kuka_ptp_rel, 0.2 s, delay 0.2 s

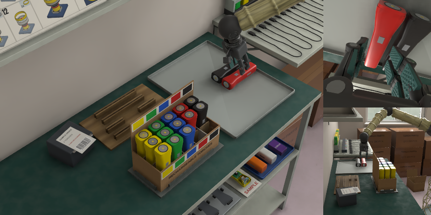R joints 128 54 28 94 -79 -78 -32, 708 -568 884, -19 -29 -94, 86 -52 -1, 44. Torso joints 603. Base. Camera 600 983 2108, 19 -70 -69, -97 -26 -1

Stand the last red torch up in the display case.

PTP_REL {A1 -1.56, A2 -0.45, A3 -0.29, A4 -0.18, A5 -0.33, A6 1.65, A7 0.62}
